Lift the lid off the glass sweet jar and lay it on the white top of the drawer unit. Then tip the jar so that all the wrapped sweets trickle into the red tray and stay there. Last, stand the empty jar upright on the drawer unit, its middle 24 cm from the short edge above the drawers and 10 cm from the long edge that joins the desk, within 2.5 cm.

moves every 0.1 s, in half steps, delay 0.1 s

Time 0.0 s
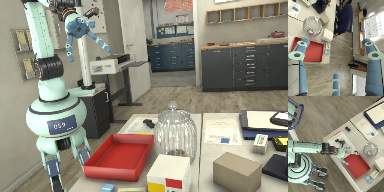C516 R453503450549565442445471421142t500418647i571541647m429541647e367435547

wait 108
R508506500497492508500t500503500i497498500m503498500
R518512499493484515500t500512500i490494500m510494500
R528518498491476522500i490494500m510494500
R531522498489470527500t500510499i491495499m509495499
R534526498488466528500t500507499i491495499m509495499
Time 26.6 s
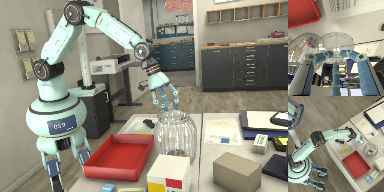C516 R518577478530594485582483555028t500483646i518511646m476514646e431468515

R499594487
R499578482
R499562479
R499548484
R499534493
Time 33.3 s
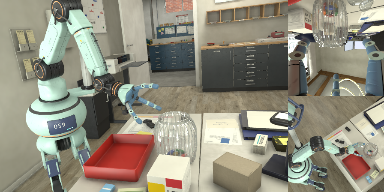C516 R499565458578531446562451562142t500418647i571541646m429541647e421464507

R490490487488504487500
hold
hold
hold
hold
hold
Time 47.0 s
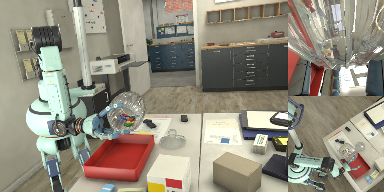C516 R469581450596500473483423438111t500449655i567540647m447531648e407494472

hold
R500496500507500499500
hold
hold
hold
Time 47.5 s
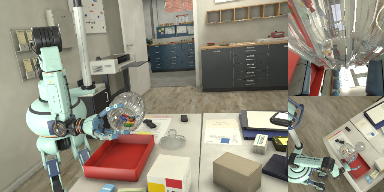C516 R469581450596500473483423438111t500449655i567540647m447531648e407494472

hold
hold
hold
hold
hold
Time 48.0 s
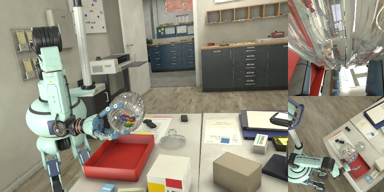C516 R469581450596500473483424438111t500449655i567540647m447531648e407494472

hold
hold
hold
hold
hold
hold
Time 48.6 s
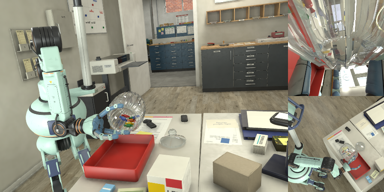C516 R469581450596500473483424438111t500449655i567540647m447531648e407494472

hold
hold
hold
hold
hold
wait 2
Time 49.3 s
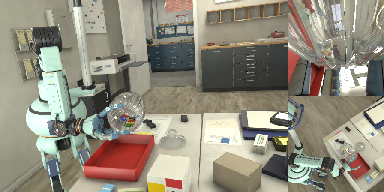C516 R469581450596500473483424438111t500449655i567540647m447531648e407494472

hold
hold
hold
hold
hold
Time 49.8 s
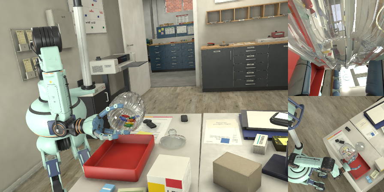C516 R469581450596500473483424438111t500449655i567540647m447531648e407494472

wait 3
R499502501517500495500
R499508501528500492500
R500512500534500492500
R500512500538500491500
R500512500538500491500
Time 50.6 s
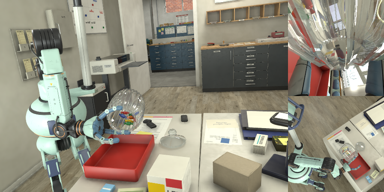C516 R469583450596500473479436426111t500449655i567540647m447531648e407496471

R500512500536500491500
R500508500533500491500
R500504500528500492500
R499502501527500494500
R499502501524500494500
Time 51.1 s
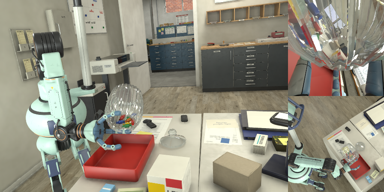C516 R469586450596500473475459412110t500450655i566541647m447531648e408500470

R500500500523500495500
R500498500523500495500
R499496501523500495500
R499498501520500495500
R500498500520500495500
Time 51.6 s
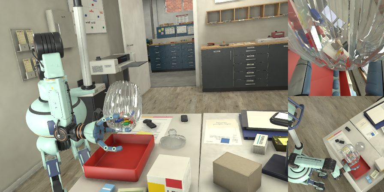C516 R469587450596500473473477406110t500450655i565542647m447531648e408500470

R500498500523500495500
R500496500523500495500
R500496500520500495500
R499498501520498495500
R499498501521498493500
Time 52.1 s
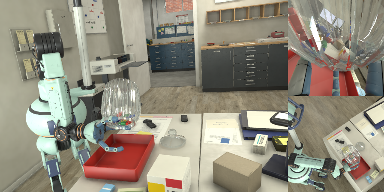C516 R469587450596500473473494404110t500451655i565543647m447531648e408500470

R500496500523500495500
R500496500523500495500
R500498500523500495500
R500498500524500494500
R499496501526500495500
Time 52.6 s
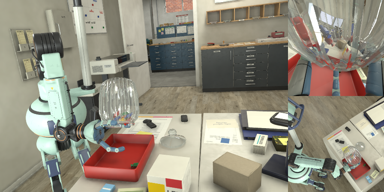C516 R469587450596500473473514405109t500451655i564544647m447531648e408500470

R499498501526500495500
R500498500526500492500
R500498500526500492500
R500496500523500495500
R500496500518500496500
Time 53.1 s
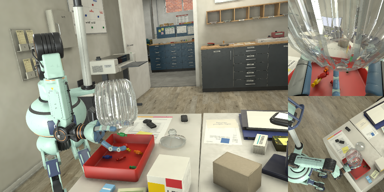C516 R469587450596500473475537410109t500451655i562546647m447531648e408500470

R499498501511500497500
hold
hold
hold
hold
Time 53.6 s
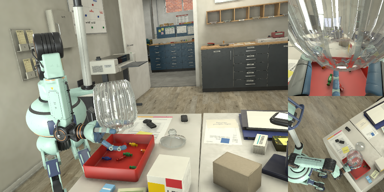C516 R469587450596500473476543413108t500451655i561547647m447531648e408500470

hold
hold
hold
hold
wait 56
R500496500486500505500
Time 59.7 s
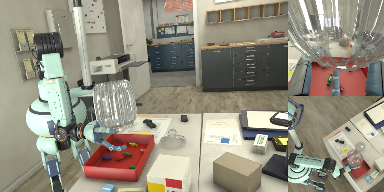C516 R469587450596500473476543413108t500451655i561547647m447531648e408500470

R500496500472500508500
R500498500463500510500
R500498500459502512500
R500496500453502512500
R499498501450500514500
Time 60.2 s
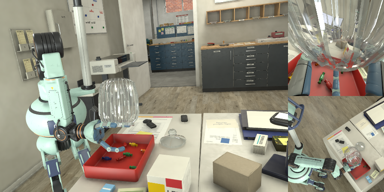C516 R469587449596500472473512405108t500451655i561547647m447531648e408500470

R499498501450500514500
R501494501450500514500
R503490503450500514500
R503486503452500513500
R503480503452500513500
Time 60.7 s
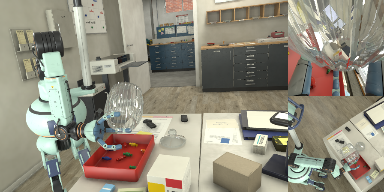C516 R470586450596500473475459412109t500451655i564544647m447531648e408499471

R504474504452498513500
R508468509452498513500
R515464513453500512500
R526454519453500512500
R536444529454498513500
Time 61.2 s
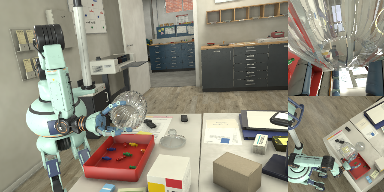C516 R472578452596500473484418444110t500450655i567541646m447531648e409493474

R546434537454496513500
R553430541453496512500
R557428545452496510500
R560434548454496510500
R565442551454494510500
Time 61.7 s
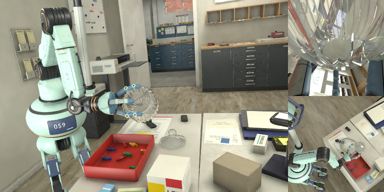C516 R487560463597500477498400492111t500450655i568540646m447531648e414477487

R569448555452494510500
R574454557454494510500
R576460560456494509500
R578468561456494509500
R581476561457494507500
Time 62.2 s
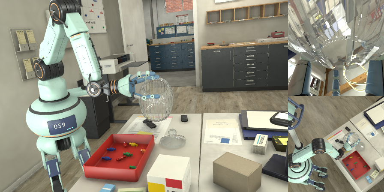C516 R507548478598500482507409540111t500450655i567541646m447531648e420467502

R582486563457494507500
R582496563457494507500
R582506563457494507500
R575518558460494507500
R547546538474496505500
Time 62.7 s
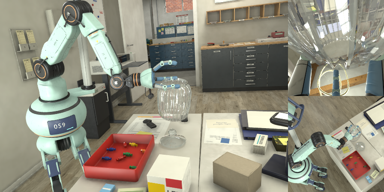C516 R530548495599501488510436576110t500450655i566542646m447531648e430468513

R521572516490498501500
R506574503
R499562499501500501500
R497544500
R497530500
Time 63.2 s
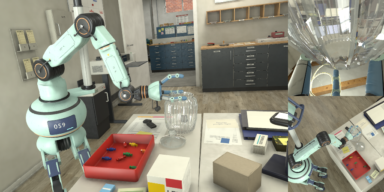C516 R535565499599501489510443581110t500450655i565543647m447531648e440482512

R499522501
hold
hold
hold
hold
hold
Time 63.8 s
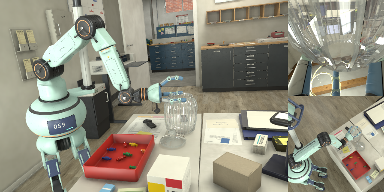C516 R535566499599501489510443582108t500453655i562547646m447531648e441485512

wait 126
Rt500484497i509505497m494503500
Rt500476496i515508493
Rt500476496i515508492m494503500
Rt500477494i515508491m495503500
R499508501496500501500t500477492i514502493m495503500
Rt500478490i508499497m495503500
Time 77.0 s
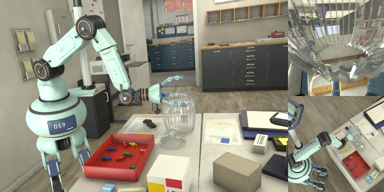C516 R535567499599502489510443582141t500428651i577555639m440534648e442485512

Rt500479488m495503500
Rt500480486i500496501m495503499
Rt500487491i500495502m495503499
Rt500497497i500494503m495503499
Ri501495502
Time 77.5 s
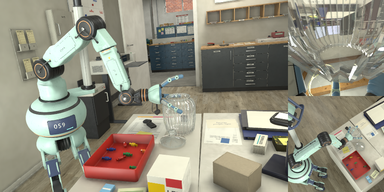C516 R535568499599502489511445583142t500394633i583554637m432539648e442485512

hold
Rt500501501i501497501
Ri500498500
R492500500i499499500
R476498504i501501498
R455496507499500501500i501503498
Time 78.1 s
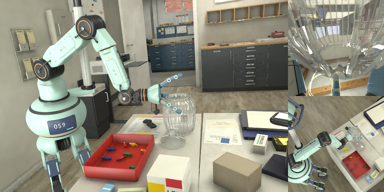C516 R534567499599502489511444582142t500396634i583552638m428541647e442485512

R436490511497500503500i501503498
R425488511496500510500i501499500
R418488509494498517500t500501501i502497501
R421488509494498517500t500502501i502496501
R435492507495500515500t500503502
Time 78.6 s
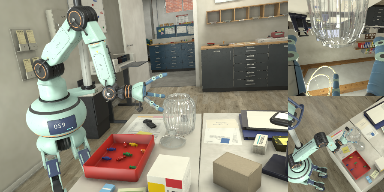C516 R514565503599511489515448584142t500397635i586553636m428541647e434475511

R457494505497500511500
hold
Rt500501500
hold
R500500500
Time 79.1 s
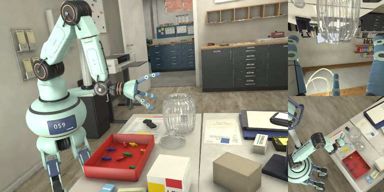C516 R507564504598517489518451585142t500400636i587551637m428541647e428468511

hold
hold
R501500499
hold
hold
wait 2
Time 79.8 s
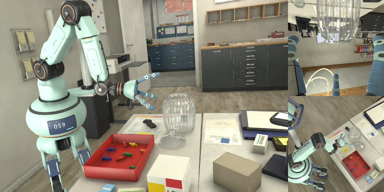C516 R507564503598517489518451585142t500400636i587551637m428541647e428468511

hold
hold
hold
hold
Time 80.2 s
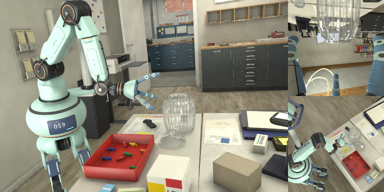C516 R507564503598517489518451585142t500400636i587551637m428541647e428468511

hold
hold
hold
hold
hold
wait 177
done
